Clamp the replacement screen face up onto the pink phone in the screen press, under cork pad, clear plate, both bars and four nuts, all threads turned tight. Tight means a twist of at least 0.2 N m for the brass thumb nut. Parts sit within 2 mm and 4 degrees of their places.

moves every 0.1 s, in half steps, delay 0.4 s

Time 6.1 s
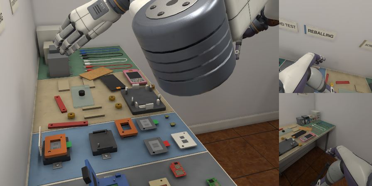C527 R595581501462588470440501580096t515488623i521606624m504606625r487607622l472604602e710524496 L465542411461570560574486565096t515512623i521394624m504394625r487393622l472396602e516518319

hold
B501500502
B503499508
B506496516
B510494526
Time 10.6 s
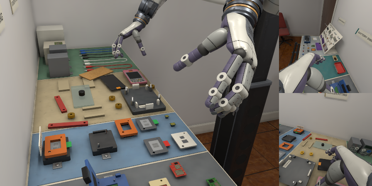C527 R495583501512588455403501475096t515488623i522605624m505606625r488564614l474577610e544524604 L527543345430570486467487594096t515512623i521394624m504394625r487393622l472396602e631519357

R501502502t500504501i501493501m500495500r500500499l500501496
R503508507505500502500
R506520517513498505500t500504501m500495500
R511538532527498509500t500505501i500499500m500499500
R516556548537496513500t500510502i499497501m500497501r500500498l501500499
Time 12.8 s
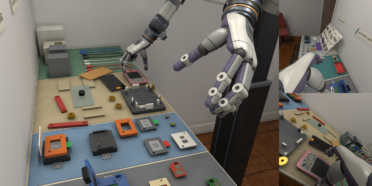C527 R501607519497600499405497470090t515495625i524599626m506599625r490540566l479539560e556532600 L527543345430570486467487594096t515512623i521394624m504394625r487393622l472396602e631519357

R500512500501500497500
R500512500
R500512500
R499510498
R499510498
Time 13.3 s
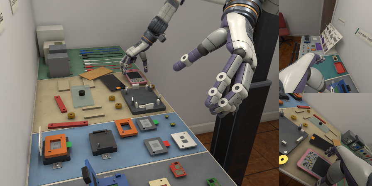C527 R501609519499600500405499470090t515495625i524599626m506599625r490540566l479539560e555533600 L527543345430570486467487594096t515512623i521394624m504394625r487393622l472396602e631519357

R500512500
R500512500
R500512500
R500510500
R500512500
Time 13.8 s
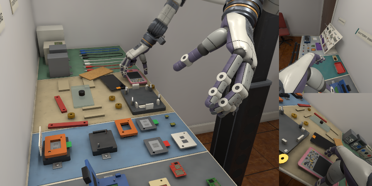C527 R501612519500600500405500470090t515495625i524599626m506599625r490540566l479539560e555534599 L527543345430570486467487594096t515512623i521394624m504394625r487393622l472396602e631519357

R500512500
R500512500
R500510500
R500500500m501501500
R501498502
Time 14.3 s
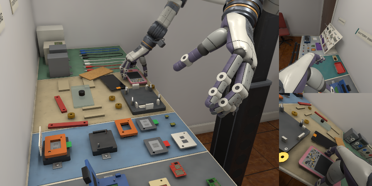C527 R501615519500600500405500470090t515495625i524599626m506599625r490540566l479539560e556536598 L527543345430570486467487594096t515512623i521394624m504394625r487393622l472396602e631519357

hold
R500500500
hold
hold
R502494499499500503500t500505500i500495500m500495500
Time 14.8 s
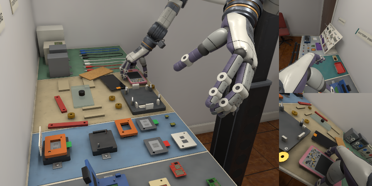C527 R501616519500600500405500470090t515495625i524599626m506599625r490540566l479539560e556536597 L527543345430570486467487594096t515512623i521394624m504394625r487393622l472396602e631519357

R500490500
R500492500497500504500i500496500m500495500
Rt500504500i500496500m500495500
Rt500504500i500496500m500495500
Rt500504500i500496500m500495500
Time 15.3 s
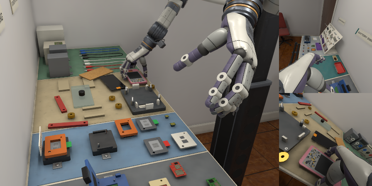C527 R501615519499600500405499469084t515497625i524596626m507597625r490540566l479539560e556536597 L527543345430570486467487594096t515512623i521394624m504394625r487393622l472396602e631519357

Rt500504500i500496500m500495500
Rt500499500i500501500m500499500
Rt500507500i500498500m500497500r500500499l500500499
Rt500514500i499495500m500494499r500500497l500500497
Rt500519500i499491500m500492499
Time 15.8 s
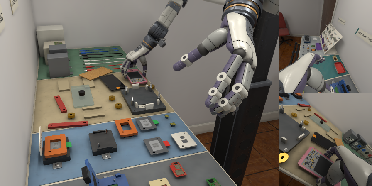C527 R501614519498600499405497470073t515502625i524590625m507590625r490540566l479539560e557535598 L527543345430570486467487594096t515512623i521394624m504394625r487393622l472396602e631519357

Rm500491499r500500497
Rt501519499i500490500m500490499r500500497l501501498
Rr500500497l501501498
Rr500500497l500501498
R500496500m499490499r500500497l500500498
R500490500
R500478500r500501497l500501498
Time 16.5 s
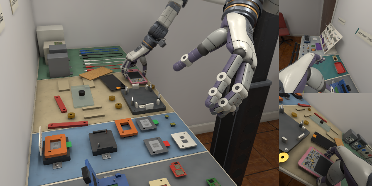C527 R501614519498600499405497470070t515504625i524589625m507589625r490540562l479540556e557535598 L527543345430570486467487594096t515512623i521394624m504394625r487393622l472396602e631519357

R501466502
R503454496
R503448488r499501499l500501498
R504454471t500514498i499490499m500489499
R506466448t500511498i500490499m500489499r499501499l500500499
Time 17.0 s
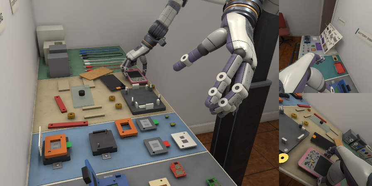C527 R501613519498600499405497470070t515504624i524589625m506589625r491540558l479541553e557535598 L527543345430570486467487594096t515512623i521394624m504394625r487393622l472396602e631519357

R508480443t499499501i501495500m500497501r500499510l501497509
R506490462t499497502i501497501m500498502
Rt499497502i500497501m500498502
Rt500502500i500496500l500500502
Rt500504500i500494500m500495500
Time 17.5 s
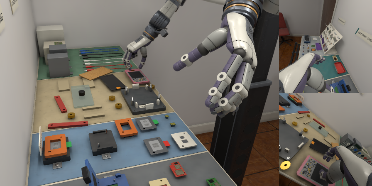C527 R502602514498600499405497470030t516528623i523574625m506573624r490542556l478542551e556535598 L527543345430570486467487594096t515512623i521394624m504394625r487393622l472396602e631519357

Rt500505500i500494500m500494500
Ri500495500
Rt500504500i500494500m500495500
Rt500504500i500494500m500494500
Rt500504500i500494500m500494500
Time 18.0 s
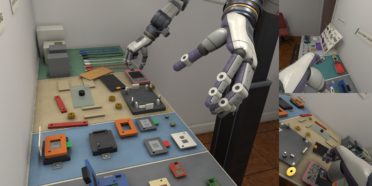C527 R502601509498600499405497470027t515527624i524568625m506569626r490540566l479539560e556539595 L527543345430570486467487594096t515512623i521394624m504394625r487393622l472396602e631519357

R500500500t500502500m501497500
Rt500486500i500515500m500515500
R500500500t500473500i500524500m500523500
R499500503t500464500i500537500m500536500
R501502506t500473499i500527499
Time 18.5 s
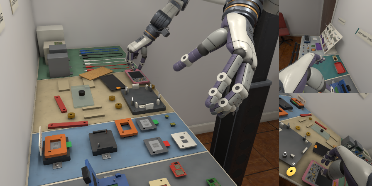C527 R502601509498600499405497470011t515533624i524559626m506560626r490540566l479539560e556539595 L527543345430570486467487594096t515512623i521394624m504394625r487393622l472396602e631519357

R502502508t500485499i500517499m500516499
R503502510
R501502511
R501502511
R501504511
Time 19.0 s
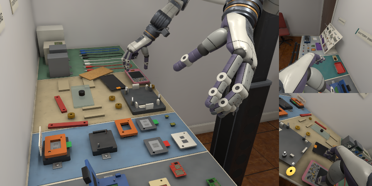C527 R502601510498600499405497470079t515500625i524594626m506594626r490540566l479539560e556539595 L527543345430570486467487594096t515512623i521394624m504394625r487393622l472396602e631519357

R500502509
R500502509
R501502511
R503504510500498500500
R503504510
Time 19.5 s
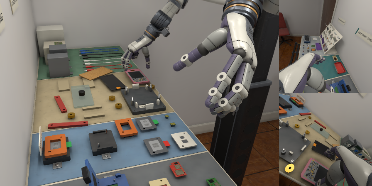C527 R503601512498600499405497470089t515495624i524599625m506599625r490540566l479539560e556537597 L527543345430570486467487594096t515512623i521394624m504394625r487393622l472396602e631519357

R501502511
R501502511
R501502511
R501504511
R501504511
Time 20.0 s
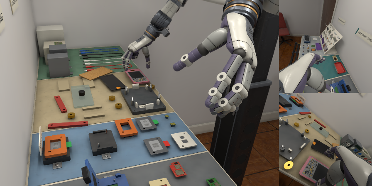C527 R503602514498600499405497469089t515495624i524599625m506599625r490540566l479539560e556534599 L527543345430570486467487594096t515512623i521394624m504394625r487393622l472396602e631519357

R501504511
R501502511
R501502511
R502504508
R502506508
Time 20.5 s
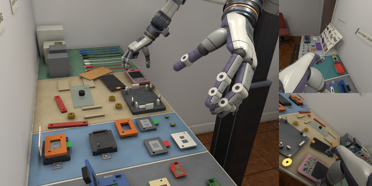C527 R503603517498600499405497469089t515495624i524599625m506599625r490540566l479539560e557532600 L527543345430570486467487594096t515512623i521394624m504394625r487393622l472396602e631519357

R502508508
R501512506503500501500
R500514504
R500514500
R500508500
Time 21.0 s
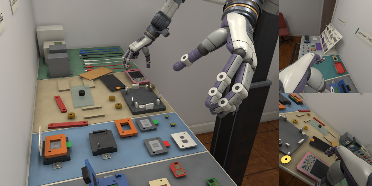C527 R503604519498600499405497469089t515495624i524599625m506599625r490540566l479539560e557530602 L527543345430570486467487594096t515512623i521394624m504394625r487393622l472396602e631519357

hold
hold
R500508500
R500518500
R500530500
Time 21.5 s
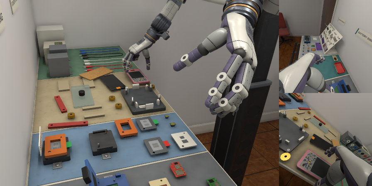C527 R503607520497600500405497469089t515495624i524599625m506599625r490540566l479539560e558531601 L527543345430570486467487594096t515512623i521394624m504394625r487393622l472396602e631519357

R500536500
R500532500
R500524500
R500512500
hold
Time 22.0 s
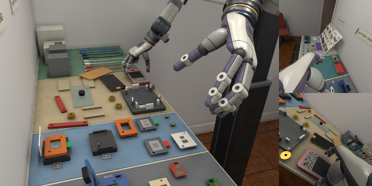C527 R503610520497600500405497469089t515495624i524599625m506599625r490540566l479539560e559532600 L527543345430570486467487594096t515512623i521394624m504394625r487393622l472396602e631519357

R500500500
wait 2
Rt500506500i500495500m500495500
hold
Rt500505500i500496500m500495500
Rt500505500i500496500m500495500
Rt500505500i500496500m501500500
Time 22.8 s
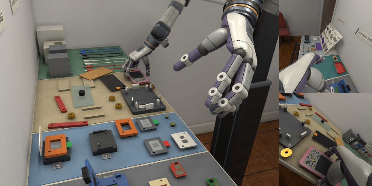C527 R503614520497600500405497469089t515495624i524599625m506599625r490540566l479539560e560535598 L527543345430570486467487594096t515512623i521394624m504394625r487393622l472396602e631519357

Rt500505500i500496500m500501500
Rt500505500i499500500
Rt500506500i499498500m500496500r500500499l500500499
Rt500512500i499494500m500492499r500500497l500500498
Rt501517500i500489501m500490500l501500497
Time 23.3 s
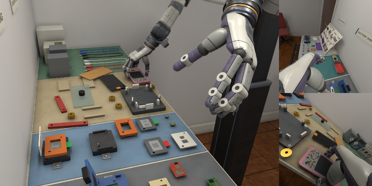C527 R503615520497600500405497469074t515503624i524592626m506593625r490540566l479539560e560535598 L527543345430570486467487594096t515512623i521394624m504394625r487393622l472396602e631519357

Rr500500497
Rt501518499i500489500m500490499r500500497l501501497
Rr500500497
Rt501519499r500500497l500500498
Rr500500497l500500498
hold
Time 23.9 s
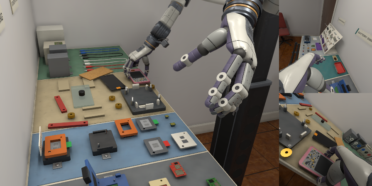C527 R503614520497600500405497469070t515506625i524591626m507591626r490540563l479539557e560535598 L527543345430570486467487594096t515512623i521394624m504394625r487393622l472396602e631519357

R500494500m499492500r500501497l500501498
R500486500e489488510
R500470500e485482514
R499458498r500501499l500501499e485480516
R501450493
R503448483
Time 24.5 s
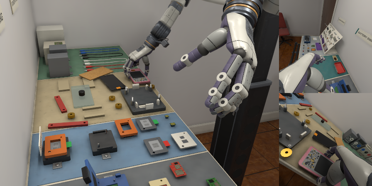C527 R503614520497600500405497469070t515506625i524590625m506591625r490541558l479540553e560535598 L527543345430570486467487594096t515512623i521394624m504394625r487393622l472396602e631519357

R503456461r499501499
R505470437
R509484409
R512492392
R511496381e507594395
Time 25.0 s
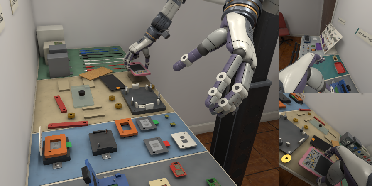C527 R504604518497600500405497469070t515506625i524590625m506591626r490542557l478541551e557531601 L527543345430570486467487594096t515512623i521394624m504394625r487393622l472396602e631519357

R512498379e502586388
R512500377e501576382
R511500381e503564381
R511504395498502501500e502548394
R510512411
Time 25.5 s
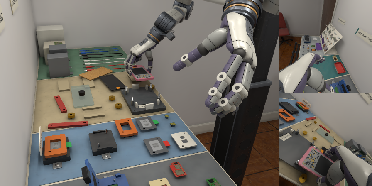C527 R506601495497600500405497469070t515506625i524590625m506591626r489542556l478541551e559549584 L527543345430570486467487594096t515512623i521394624m504394625r487393622l472396602e631519357

R507520437
R502522463
R502520486
R500516496
hold
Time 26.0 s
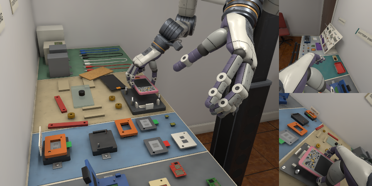C527 R509602469497600500405497470070t515506625i524590625m506591626r489542556l478541551e560563558 L527543345430570486467487594096t515512623i521394624m504394625r487393622l472396602e631519357

hold
hold
hold
R498502501502500499500
R497506499
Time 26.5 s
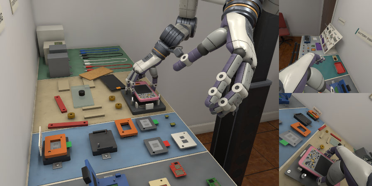C527 R509606466497600499405497469070t515506625i524590625m506591626r489542556l478541551e560565553 L527543345430570486467487594096t515512623i521394624m504394625r487393622l472396602e631519357

R497508499
R499510498
R499510498
R500510500
R500510500
R500510500
R500512500
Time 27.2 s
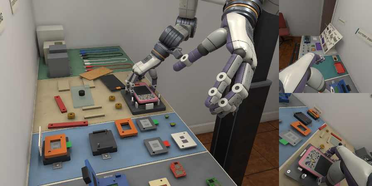C527 R509608466497600500405497469070t515506625i524590625m506591626r489542556l478541551e560565553 L527543345430570486467487594096t515512623i521394624m504394625r487393622l472396602e631519357

R500510500
R500510500
R500510500
R500510500
R500500500
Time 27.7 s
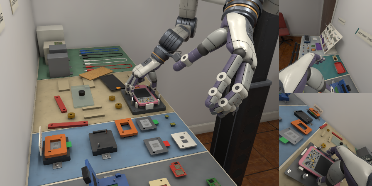C527 R509611465497600500405497469070t515506625i524590625m506591626r489542556l478541551e560565552 L527543345430570486467487594096t515512623i521394624m504394625r487393622l472396602e631519357

hold
hold
hold
hold
hold
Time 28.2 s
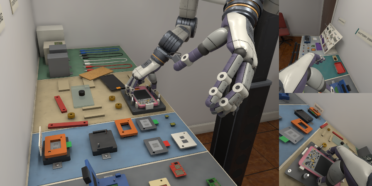C527 R509612465498600500405498469070t515506625i524590625m506591626r489542556l478541551e560565552 L527543345430570486467487594096t515512623i521394624m504394625r487393622l472396602e631519357

Rt501514499i499493500m500494499
Rt500505500i500498500m500498500
Rt500499500i500501500m500501500
Rt500497500i500503500m500503500
Rt500495500i500505500m500505500
Rt500490500i500508500m500509500r500500503l500499502
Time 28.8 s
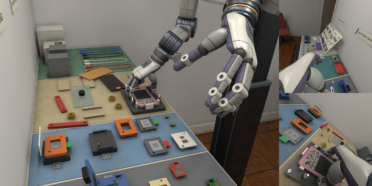C527 R509612465497600500405498469070t515505624i524590625m506591626r489542556l478541551e560565552 L527543345430570486467487594096t515512623i521394624m504394625r487393622l472396602e631519357

Rt500492500i500506500m500505500r500499504l501498505
Ri500502500r500498507l500499504
Rr500500504
Rr500501503l500500502
Rr500500502
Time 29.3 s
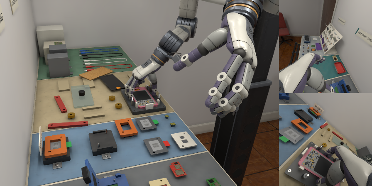C527 R509612465497600500405497469083t515499624i524597625m506597626r490542557l478541552e560565552 L527543345430570486467487594096t515512623i521394624m504394625r487393622l472396602e631519357

Rr500500502
Rl501500502
Rr500500501
R500496500t500503501i500498501m500499500r500499502l501499502
R500490500t500509502i500495501m500496500r500499500l501500500
R500478500t500503501i500498501m500499500r500499501l500500501
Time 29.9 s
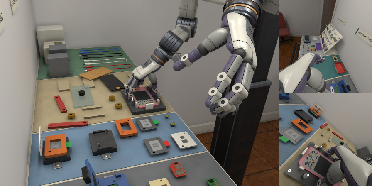C527 R509612465497600500405497469090t515494624i524599625m506599626r490541564l478540558e560565552 L527543345430570486467487594096t515512623i521394624m504394625r487393622l472396602e631519357

R501466502t500508501i500496500m500497500r500500498l500500499
R498454505t500512501i499494501m500494500r500500497l500500497
R490450511502498499500t501514501i499493501m500493500l501500497
R477454527502496499500t500493498i500504499m500502500r500500502l500500502
R460466546500494500500r500500502l500500502
R445482566498492501500r500500502e458478569
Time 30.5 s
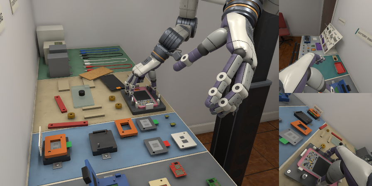C527 R509608466497600500405497469081t515500626i524595626m506597626r490540566l479539559e561565552 L527543345430570486467487594096t515512623i521394624m504394625r487393622l472396602e631519357

R431492582500490500500t500495499r500500501l501500501e449466587
R425498592500488500500e446454595
R423500593500488500500e450446595
R425502592498488501500e451440592
R427502588498490501500e456436583
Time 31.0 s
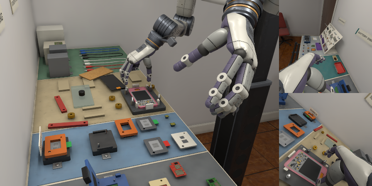C527 R502599473497600500406497466082t515499625i524596626m506596626r490540565l478539559e556563560 L527543345430570486467487594096t515512623i521394624m504394625r487393622l472396602e631519357

R438510574500492500500
R453520558500494500500
R469530537
R485536520500498500500
R496534506
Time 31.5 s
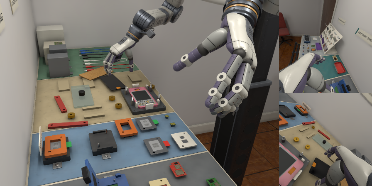C527 R484599495497600499410497457084t515497624i524597625m506596625r490540566l479539560e543550582 L527543345430570486467487594096t515512623i521394624m504394625r487393622l472396602e631519357

R500526500
R500514500
R500506500
R500502500
hold
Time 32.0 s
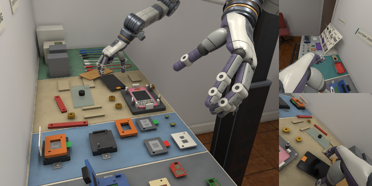C527 R476605504497600499411497454084t515497624i524597625m506596625r490540566l479539560e541545587 L527543345430570486467487594096t515512623i521394624m504394625r487393622l472396602e631519357

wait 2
R500502500
R500506500499498498500
R500510500501498497500
R498512501
R498512501501500497500
